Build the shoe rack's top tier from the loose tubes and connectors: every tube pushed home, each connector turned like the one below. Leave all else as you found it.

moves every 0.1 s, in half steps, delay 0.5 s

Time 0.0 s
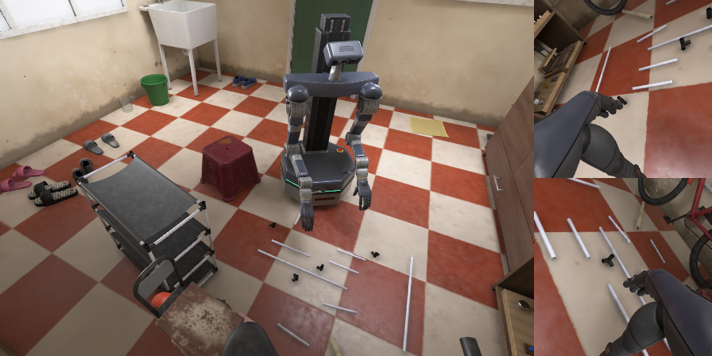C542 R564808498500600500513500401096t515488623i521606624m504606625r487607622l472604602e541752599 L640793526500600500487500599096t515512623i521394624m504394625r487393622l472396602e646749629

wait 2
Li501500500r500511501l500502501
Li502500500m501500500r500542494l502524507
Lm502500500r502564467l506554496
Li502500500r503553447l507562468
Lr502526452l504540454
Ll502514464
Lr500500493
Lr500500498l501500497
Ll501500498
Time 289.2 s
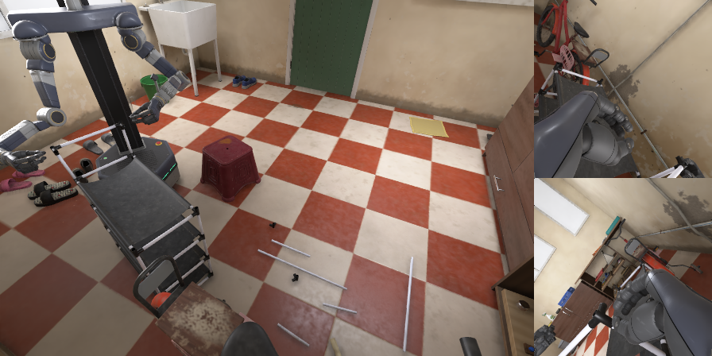C542 R272667463590498543543503410008t515535624i524558625m506558625r490540566l479539560e236666538 L354649510420518442440493580007t515464624i523442625m506442626r490460566l479461560e368660637

R503494501 L446536532e467498540
R501494502 L446536532500502500500e507484556
R501494502 L455530528e524480551
L476518515e517488525
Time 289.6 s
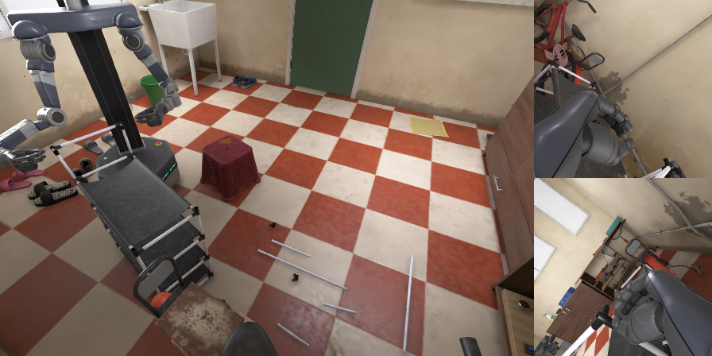C542 R272665463590498543543503410008t515535624i524558625m506558625r490540566l479539560e237666538 L354654518420499440440497580007t515464624i523442625m506442626r490460566l479461560e348669640

Le507496506
hold
L499500503
hold
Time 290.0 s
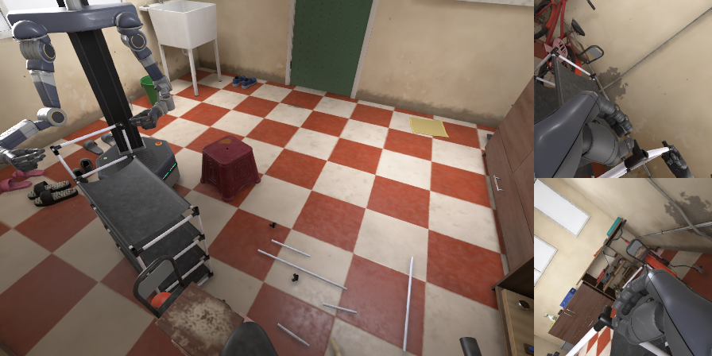C542 R272664463590496543543503410008t515535624i524558625m506558625r490540566l479539560e237666538 L344661524420499440440498580007t515464624i523442625m506442626r490460566l479461560e339670648

hold
R515496511 L489498494500502504500e508500494
R531496517500502500500 L478498485501504506500e515500489
R531496517 L478498485500502504500e515500489
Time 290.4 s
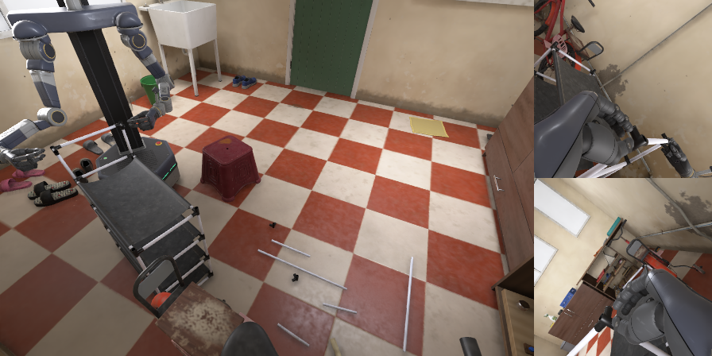C542 R273664463590496543543503410008t515535624i524558625m506558625r490540566l479539560e237666538 L340664526420499440440498580007t515464624i523442625m506442626r490460566l479461560e342668652

R520498511 L485498489e512498493
R509498507
L496500502
Li501500500
Rt500504499i500498499m500498499r500500499l500500499
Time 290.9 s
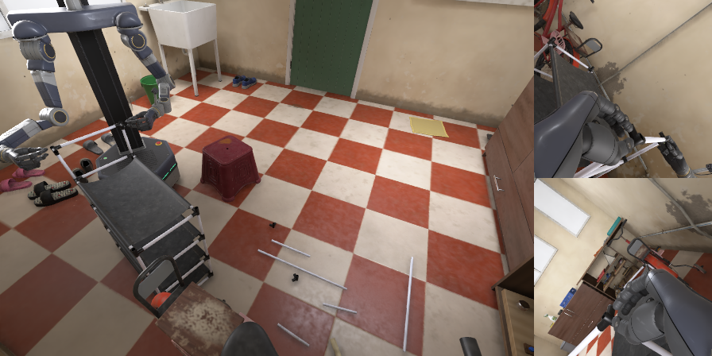C542 R276664465591496542542503409008t515535624i524558625m506558625r490540566l479539560e238667541 L337664524419497442442496581007t515464624i523442625m506442626r490460566l479461560e343668651

Rt500505499r500500497l500500497
L498498501500498500500
Rr500500497 L495496504502490499500e508494514
Rm500499500r500500497l501501498 L492496508501482497500e511488526
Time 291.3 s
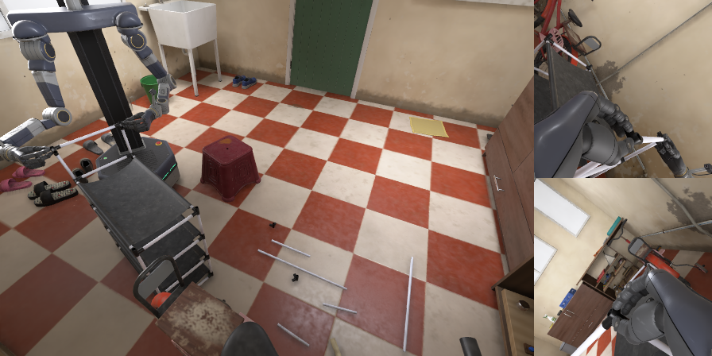C542 R279664466591496542542503409008t515535624i524558625m506558625r490540566l479539560e239668543 L335664523419496442442496581007t515464624i523442625m506442626r490460566l479461560e345668650

Rl501501498 L491494508501476497500e507488527
Ri500499500m500499500r500500497l501501498 L491494508503476497500e506488524
R502498504r500501498l500500498 L490496507501484497500e506492513
L491498504500492500500e504496505
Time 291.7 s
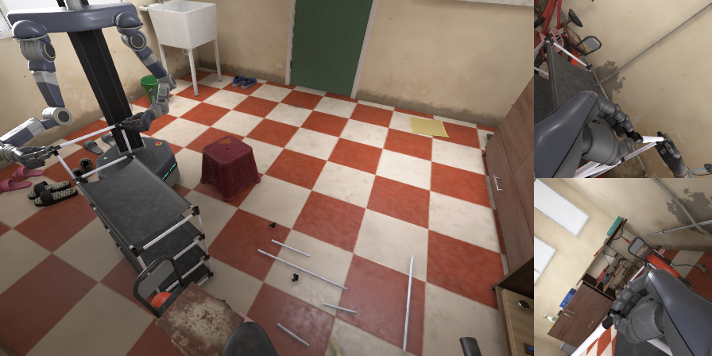C542 R279664466591496542542503409003t515539623i524556624m506557624r490540564l478540557e239668543 L335664523419496441441496581007t515464624i524443625m506442626r490460566l479461560e345668650

R504498505t500499500 L493500499500498500500m501499500e504500498
R505498507 L492498497
R506498508 L492498497i499500500
R507498510t501501500 L489496496m500498501
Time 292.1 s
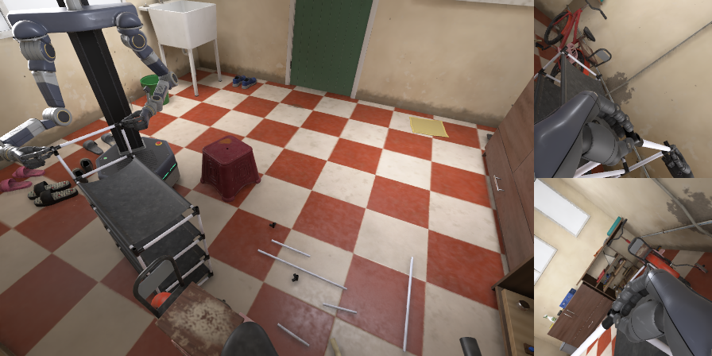C542 R279664466591496542542503409001t515540623i524556624m506556624r490540561l479540555e239668543 L334663524430499429429496570007t515464624i524443625m506443625r490460566l479461560e347665656

R508500509t501502500m500498500 L489496494
R509500511r500501499 L487498495
R512500512l500501499 L486498493t500496499i499502499m500501500r500500499l500499499
R512500512 L484498494t501492498i499504499m500502500r500500497l501500497
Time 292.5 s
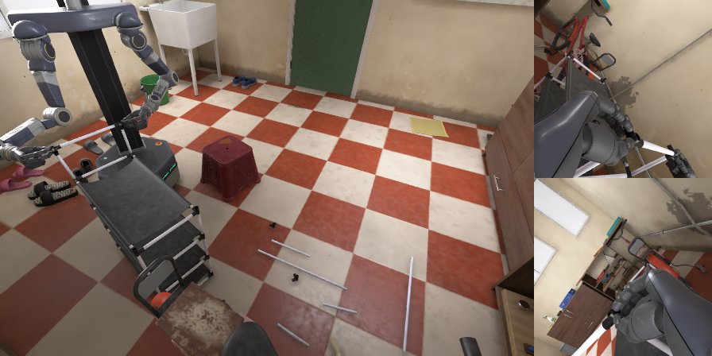C542 R279663466591496542542503409001t515539623i524555624m506556624r490541559l479540554e239668544 L333663524433500426426496567006t515464624i524443625m506443625r490460566l479461560e347664657

R511500511 Lm500502499
Rt500499500m500499500 Lm500501500r500500497l501500497
Rl501499501 Lt500497499i500502499m500500501r500500497l500500497
Rt500498500i500501500r500500501 Lm500499501
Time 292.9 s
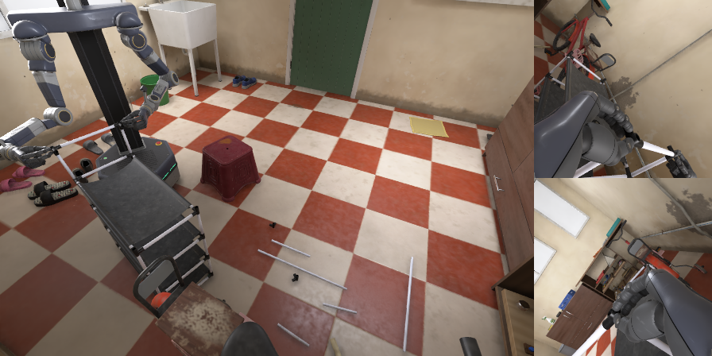C542 R279663467591496541541503409001t515540623i524555624m506557624r490541559l479540554e239669545 L333663523433500426426496567006t515464624i524443625m506444624r490460566l479461560e347665656

Rt500499500l500499502 Lt501499500i500501500r500500497l500500498
Rt500501500i499500500l500500501 Lt500501500i499500500m500498501r500499498l500499499
Rt501502500i499499500m500498500 Li499499500
R509500511 L489498494t500502500m501497501r500498500
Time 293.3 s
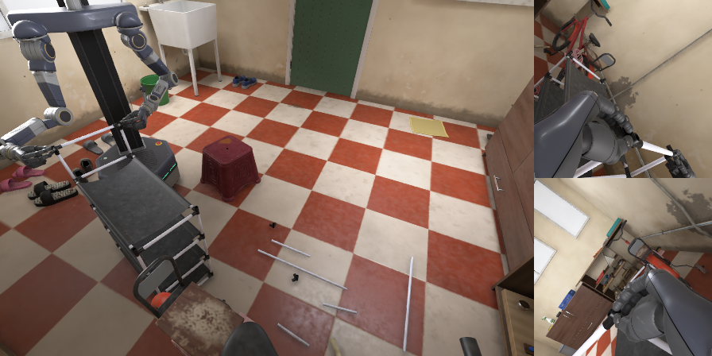C542 R279663467591496541541503409001t515540623i524555624m506557624r490542558l478541553e239669545 L332663523433499426426496567000t515460623i524444625m506446623r490460563l479461557e347665656

R512500512 Lt500502501r500499501
R513500514i500499500 L486498493t500499500i500501500m501499501
R513500514l500500499 L484498494r499500500
R513500514r499500499 L484498494
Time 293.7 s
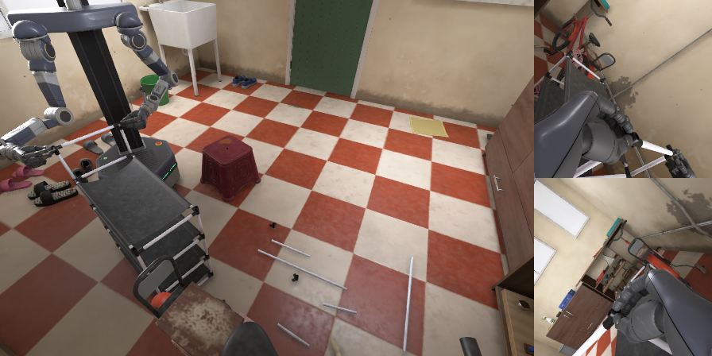C542 R280663467591496541541503409002t515540623i523556624m506557624r490542559l478540554e239669545 L332663523433499426426496567000t515460623i524445624m506446623r490460560l479460554e347665656

R515500515 L483498492i499501500m500499501
R518500516 L481498491
R519500518t500499500 L478498490r500499499l500499499
Ri500499500
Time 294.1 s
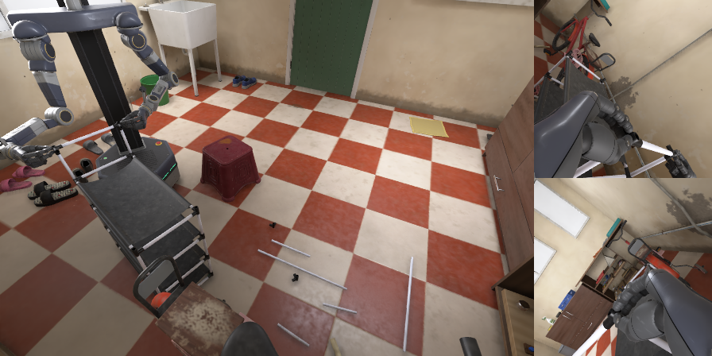C542 R280663468591496540540503409001t515541623i523556625m506558624r490542559l479540554e240669546 L332663522433500426426496567000t515460623i524444624m506446623r490459560l479460554e347665655

Rm500497500 Lr500499498
Rt501500500
Rt500501500m500496500 Ll501500499
hold
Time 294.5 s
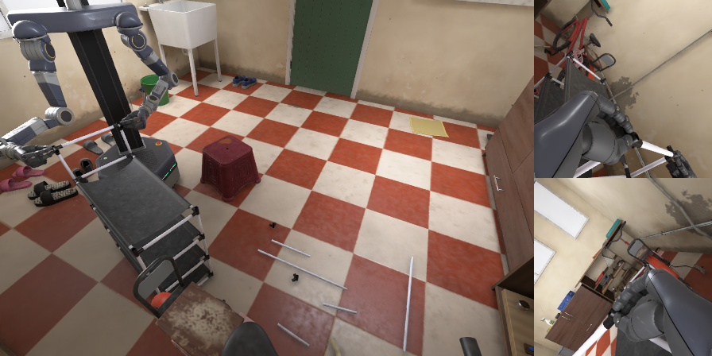C542 R280663468592496540540503408001t515541623i523556625m506558624r490542559l478540553e240669547 L332663522433500426426496567000t515460623i524444624m506446623r490459560l479460554e347665655

R519500518
R521500519r500500499l501501499 L476498491
R522500521 L476498489
L473498488
R523500523t500499500
Rm500497499
hold
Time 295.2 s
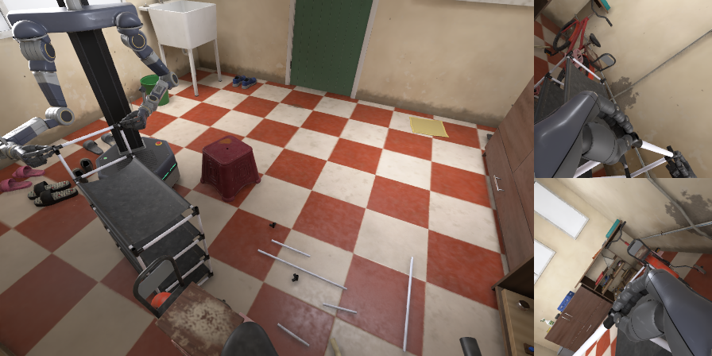C542 R280663468592496539539503408001t515541623i523556625m506558624r490542559l478540553e240670547 L332663522433500426426496567000t515459622i524444624m506446623r490458558l479459553e347665655

Rt501500500m500496500
hold
Rr500500501l500499501
hold
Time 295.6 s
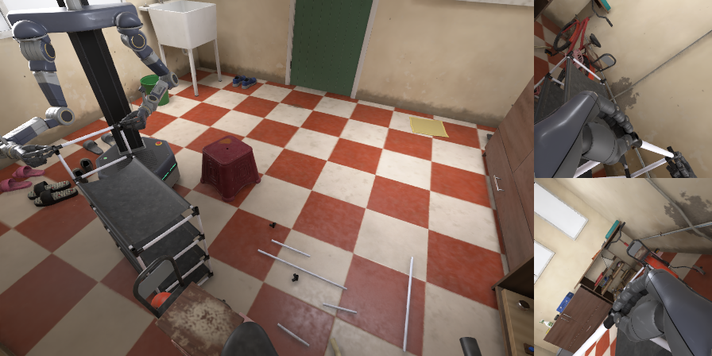C542 R280663468592496539539503408001t515541622i523556625m506559624r490542558l479541552e240670547 L332663521434500425425496566000t515459622i524444624m506446623r490458558l479459553e347665654

R520500517r500500502 L477498492
R516500513l501500501 L481498497
R513500510 L485500500
R507500506 L490500502
R503500501 L496500506
R498500494t500501500 L502500510
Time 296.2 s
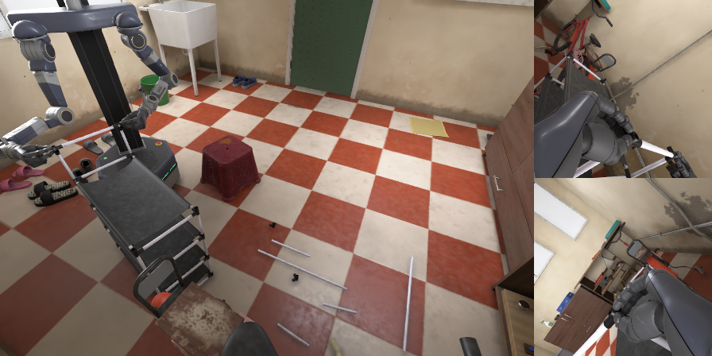C542 R280663468592496539539503408001t515541622i524557625m506559624r490542559l478540553e240670548 L332663521434500425425496566000t515459622i524444624m506446622r490458558l479459553e347665654

R491500489r500500499l500500499 L510500513
R482498484t499495502i501503501m500502501r500499504l500499503 L516498517t500505502i501497501m500497502r500502508l501502507e513488516
R481498480m500503501r500499503 L520498522e519484518
R485498485 L513500516e514488513
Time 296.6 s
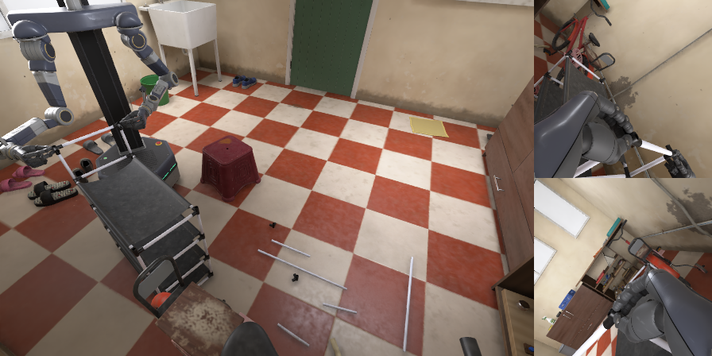C542 R280663468591496541541503409001t515541623i523555625m506557625r490542560l479540554e240669546 L332663522433499426426496567000t515459622i524444625m506446623r490458558l479459553e347665655

Ri500501500r500500502l500500502 Ll500500502e506496504
Rr500500502 L501500502t500501500
Rr500500502l500500502 L501498502
Rr500500502
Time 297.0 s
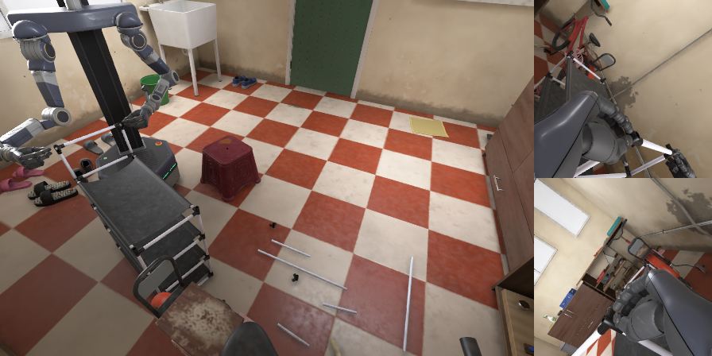C542 R278663465591496542542503409002t515539623i524556625m506556625r490541561l478540555e239668542 L334663525432499427427496568002t515461623i523444625m506444625r490459562l479461556e348664658

hold
R497494497t500492500i500507500m500507500r500499501l501500501 L505498507t500508500i500493500m500492500
R489486489t500489500i500511500m500511500 L514492518t500511500i500490500m500489500
R486474487 L523478527
R487456490m500505500 L523458527
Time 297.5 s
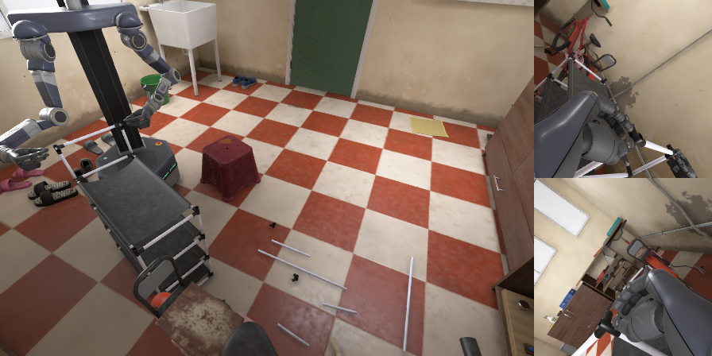C542 R276663463591496542542503409007t515536624i524558625m506558625r490541565l478539559e238667540 L336663527432499427427496568007t515464624i524442625m506443625r490460566l479461560e350662659

R491440493 L521440524
R493432494 L518430523
R496428495 L518426523
R497422497 L518422523
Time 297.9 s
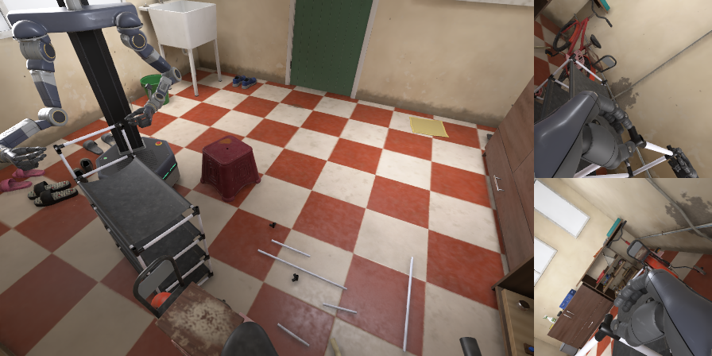C542 R275662462591496542542503409018t515530624i524563625m506563625r490540566l479539560e238666539 L337662528432499427427496568018t515469624i524437625m506437625r490460566l479461560e350661661

R497436499 L514434518
R498466501 L506466508
hold
hold
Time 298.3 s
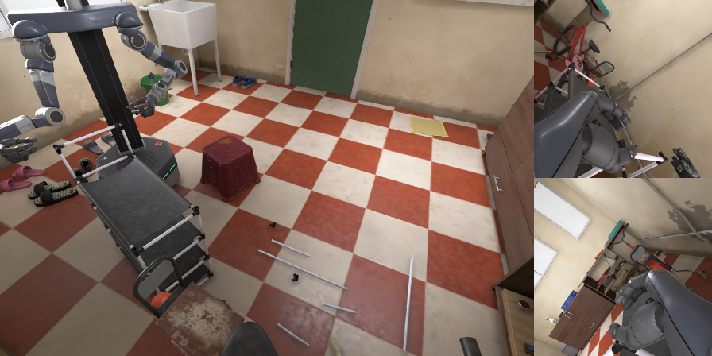C542 R273651460591497542542503409028t515525624i524569625m506568625r490540566l479539560e238664535 L342651534432500427427496568028t515475624i524432625m506432625r490460566l479461560e360653666

hold
hold
hold
L498500501
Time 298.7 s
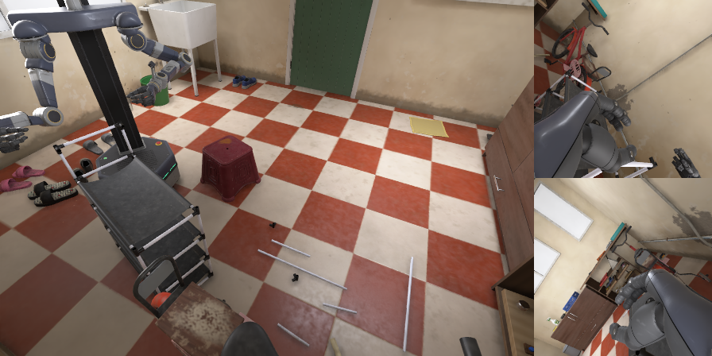C542 R273638459591497542542503409028t515525624i524569625m506568625r490540566l479539560e238662532 L345638537432500427427496568028t515475624i524432625m506432625r490460566l479461560e369643669

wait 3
B500501500
B498503499
B495506497
B493510496
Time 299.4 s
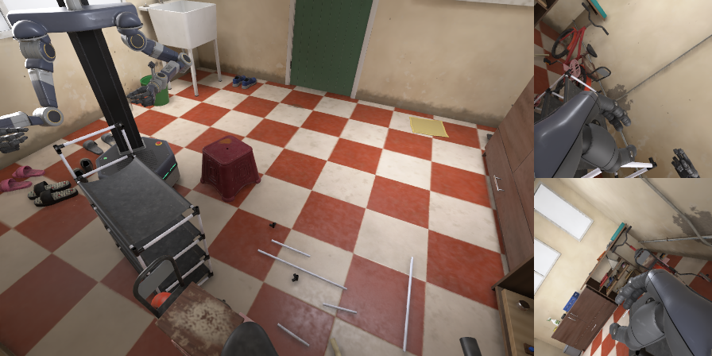C542 R273638459591496542542503409028t515525624i524569625m506568625r490540566l479539560e238662532 L345638537432499427427496568028t515475624i524432625m506432625r490460566l479461560e369643669

B491514495
B488518494
B486521492
B484525490
B482528489
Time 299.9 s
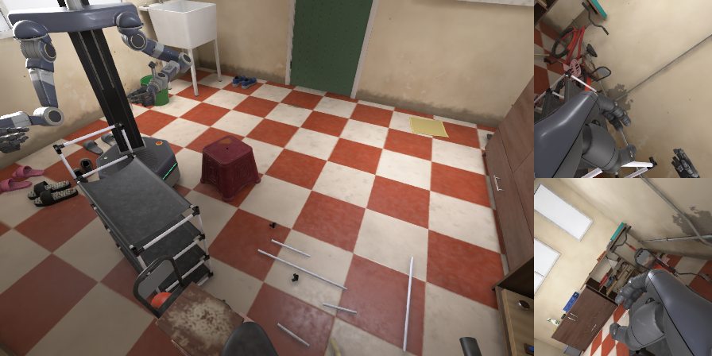C542 R273639460591496542542503409028t515525624i524569625m506568625r490540566l479539560e238662534 L345638538432499427427496568028t515475624i524432625m506432625r490460566l479461560e370643670

B480531488
B478534487
B475537486
B473540485
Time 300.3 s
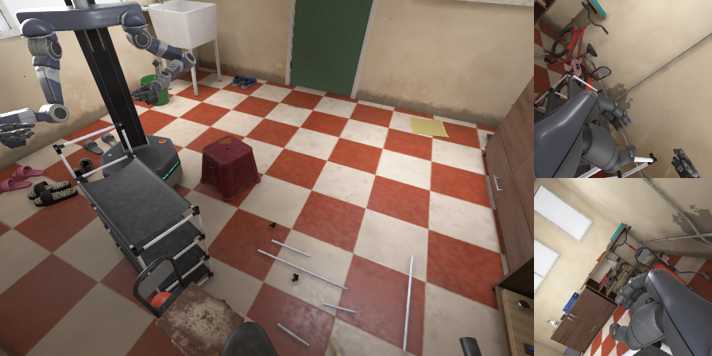C542 R273638469592496540540503408028t515525624i524569625m506568625r490540566l479539560e240662542 L347638544430499428428496570028t515475624i524432625m506432625r490460566l479461560e374643676

B472543484
B471546483
L501500502 B469548482
B467550481
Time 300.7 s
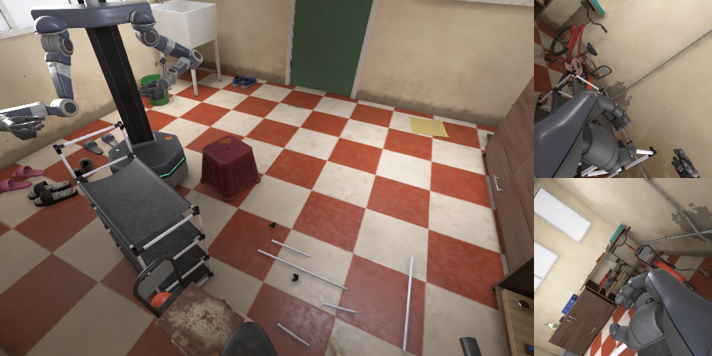C542 R275639483593496537537503407028t515525624i524569625m506568625r490540566l479539560e245662558 L352638556428499431431496572028t515475624i524432625m506432625r490460566l479461560e384643687

B466552480
B465554480
B464556479
B463558478
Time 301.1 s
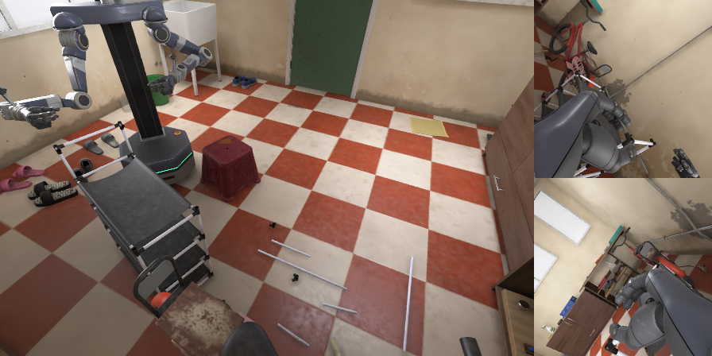C542 R278638503595496532532503405028t515525624i524569625m506568625r490540566l479539560e252662579 L359638572424499434435496575028t515475624i524432625m506432625r490460566l479461560e397643701

B462560477
B461561477
B460561477
B460562477
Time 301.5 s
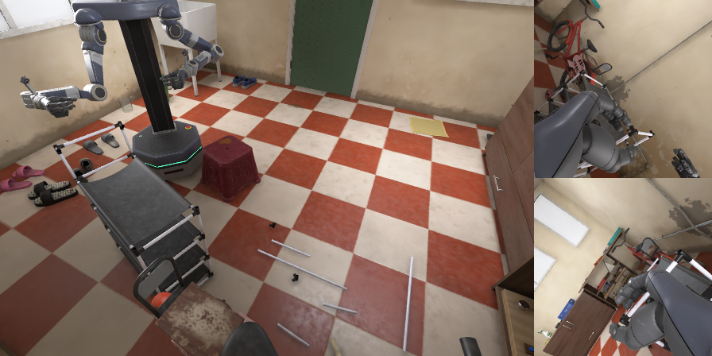C542 R284638527596496526526503404028t515525624i524569625m506568625r490540566l479539560e262662605 L368638591421499439439496579028t515475624i524432625m506432625r490460566l479461560e414643717

B460562477
B459563476
B459563476
B460563476
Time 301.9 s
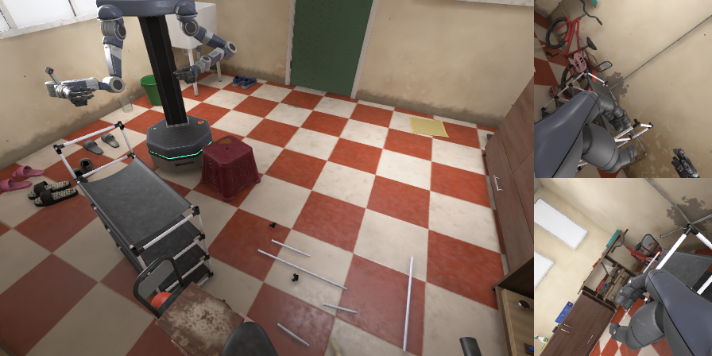C542 R292638554598496519520503402028t515525624i524569625m506568625r490540566l479539560e275662633 L380638612417499445445496583028t515475624i524432625m506432625r490460566l479461560e434643735

B460562477
B460562477
B461562477
B461561477
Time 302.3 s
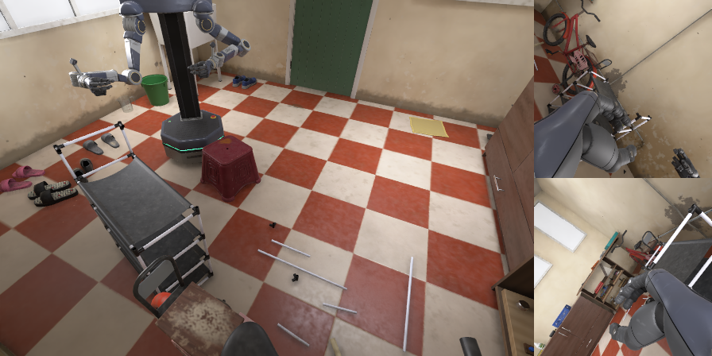C542 R301638578599496513513503401028t515525624i524569625m506568625r490540566l479539560e291662662 L392638631413499450450496587028t515475624i524432625m506432625r490460566l479461560e457643752

B462559478
B463557478
B464556479
B465554480
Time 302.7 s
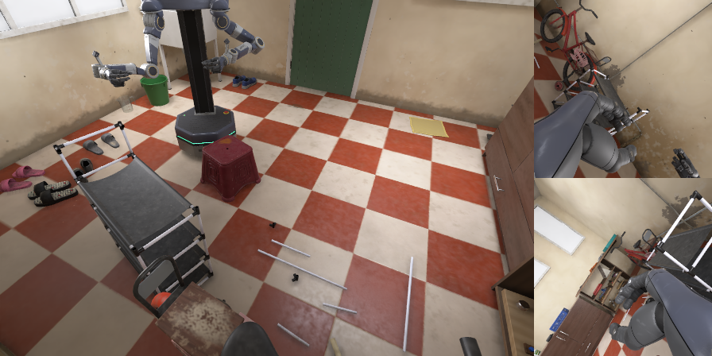C542 R314638608600496505505503400028t515525624i524569625m506568625r490540566l479539560e309662689 L410638653410499457457496590028t515475624i524432625m506432625r490460566l479461560e481643767

B466552480
B467550481
B469548482
B471545483
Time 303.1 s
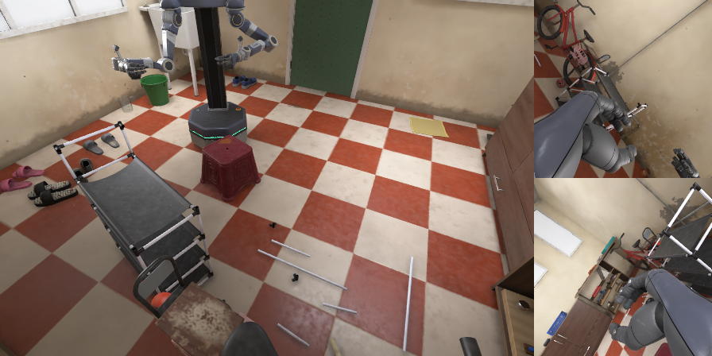C542 R326638630600496499499503400028t515525624i524569625m506568625r490540566l479539560e328662714 L425638669407499463463496593028t515475624i524432625m506432625r490460566l479461560e505643780

B472543484
B474540485
B476537486
B478533487
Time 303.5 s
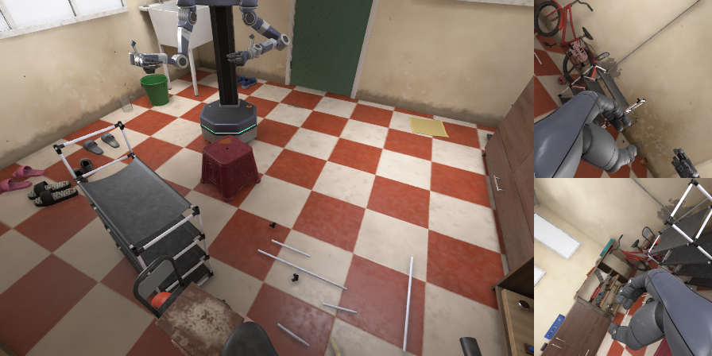C542 R339638652600496493493503400028t515525624i524569625m506568625r490540566l479539560e346662735 L440638685405499469469496595028t515475624i524432625m506432625r490460566l479461560e527643790

B480530488
B482527490
B484524491
B486521492
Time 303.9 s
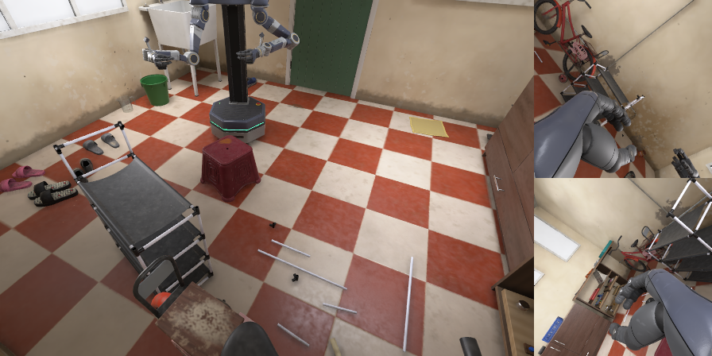C542 R352638669599496488488503401028t515525624i524569625m506568625r490540566l479539560e362662751 L454638697404499474474496596028t515475624i524432625m506432625r490460566l479461560e546643797

B489517493
B491513495
B494510497
B496506498
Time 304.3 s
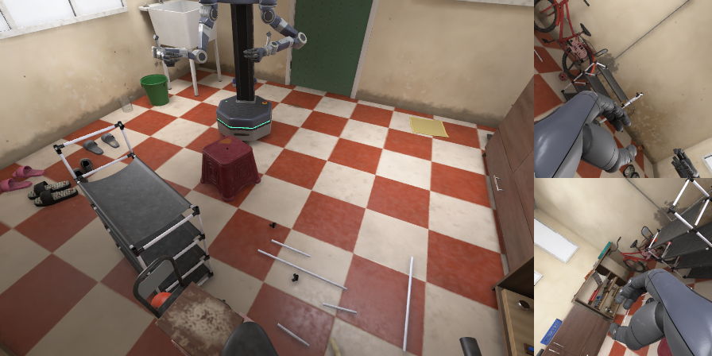C542 R362638682599496484484503401028t515525624i524569625m506568625r490540566l479539560e374662762 L465638706403499478478496597028t515475624i524432625m506432625r490460566l479461560e559643802

hold
B500502499
B503505498
B505508497
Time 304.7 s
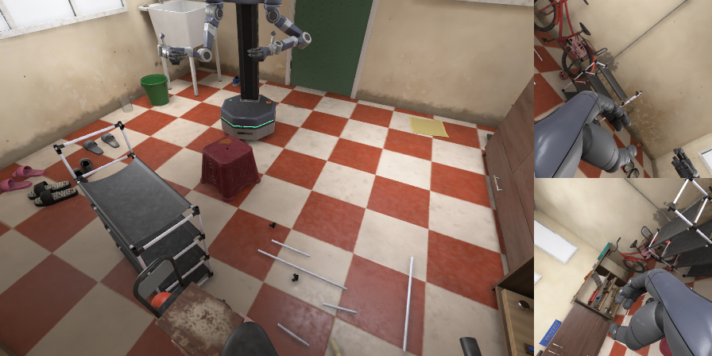C542 R367638689598496482482503402028t515525624i524569625m506568625r490540566l479539560e381662769 L471638710402499480480496598028t515475624i524432625m506432625r490460566l479461560e567643804

B508511495
B510515494
B512518492
B514521491
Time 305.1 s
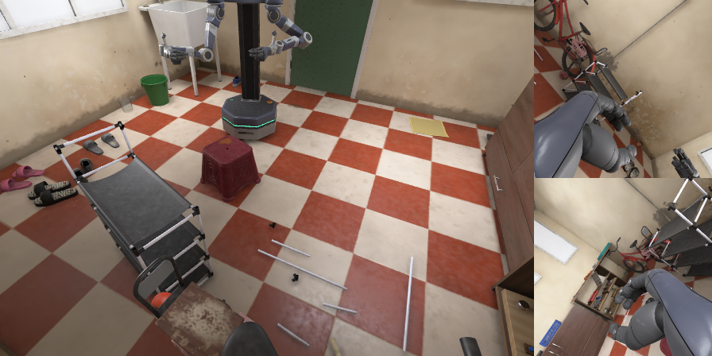C542 R368638690598496481481503402028t515525624i524569625m506568625r490540566l479539560e383662770 L472638711402499480480496598028t515475624i524432625m506432625r490460566l479461560e569643804

B516524490
B518527489
B520530487
B523533486
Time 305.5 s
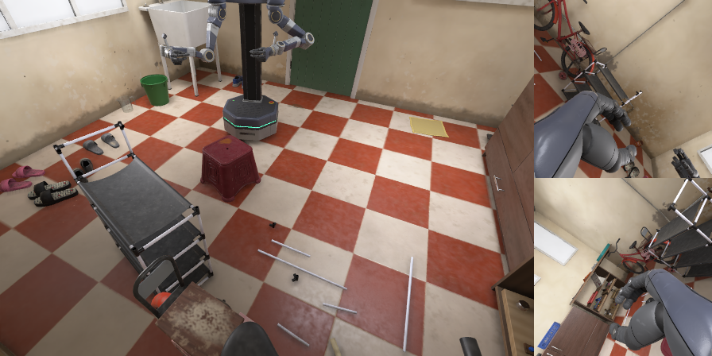C542 R371638688598496480480503402028t515525624i524569625m506568625r490540566l479539560e386662767 L475638707402499481481496598028t515475624i524432625m506432625r490460566l479461560e573643799

B525535485
B526538483
B528541482
B530543482
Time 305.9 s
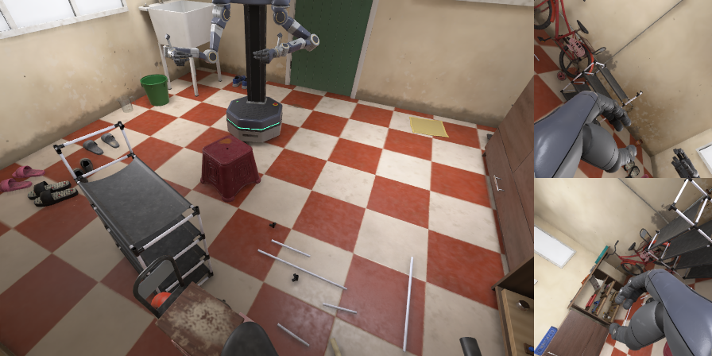C542 R376638684597496477477503403028t515525624i524569625m506568625r490540566l479539560e395662762 L480638701401499484484496599028t515475624i524432625m506432625r490460566l479461560e582643788

B531545481
B533548479
B535550478
B536552478
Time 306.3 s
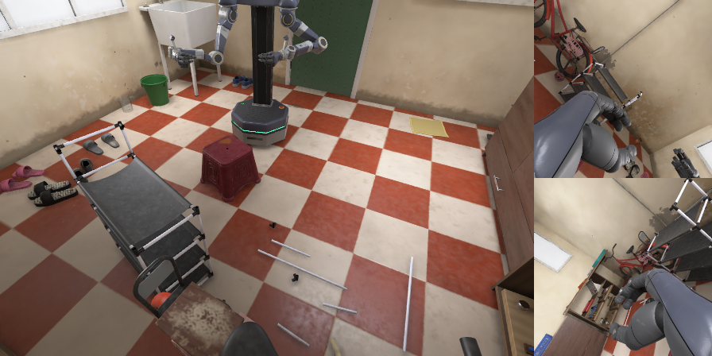C542 R384638676596496473473503404028t515525624i524569625m506568625r490540566l479539560e406662753 L489638688401499488488496599028t515475624i524432625m506432625r490460566l479461560e595643770

B537553477
B538555476
B539556476
B540558475
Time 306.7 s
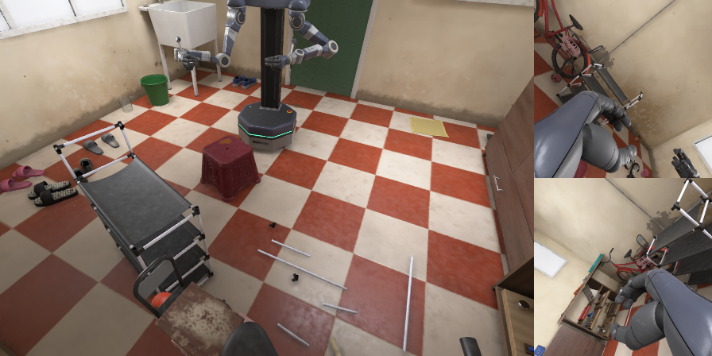C542 R393638665594496467468503405028t515525624i524569625m506568625r490540566l479539560e421662740 L499638672400499494494496600028t515475624i524432625m506432625r490460566l479461560e610643747

B541559475
B542560474
B542560474
B542561474
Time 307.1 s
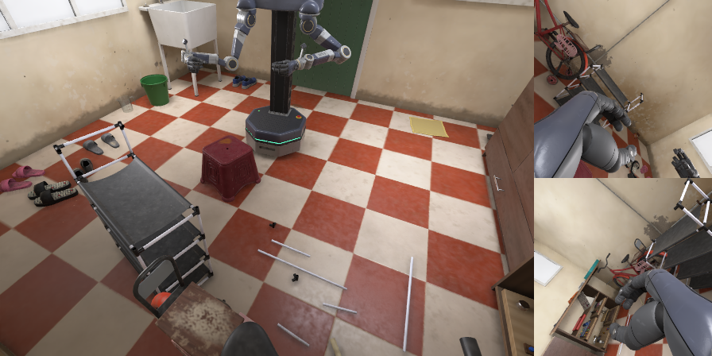C542 R404638652592496461461503408028t515525624i524569625m506568625r490540566l479539560e437662725 L510638651400499501501496600028t515475624i524432625m506432625r490460566l479461560e626643718

B543562474
B543562473
B543561473
B543561473
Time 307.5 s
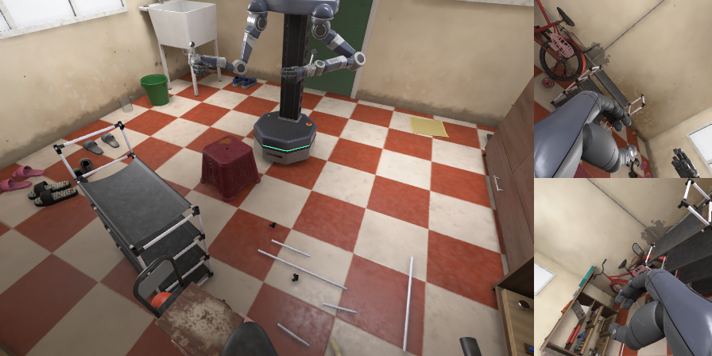C542 R417638635588496453453503412028t515525624i524569625m506568625r490540566l479539560e454662706 L522638624400499510510496599028t515475624i524432625m506432625r490460566l479461560e642643685

B543562474
B543561474
B542560474
B542559474
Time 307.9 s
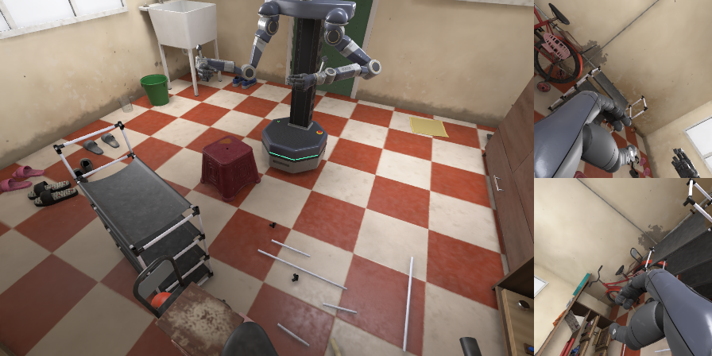C542 R427638617584496446446503416028t515525624i524569625m506568625r490540566l479539560e470662686 L531638598402499518518496598028t515475624i524432625m506432625r490460566l479461560e655643649

B541559475
B540558475
B539556476
B538554476
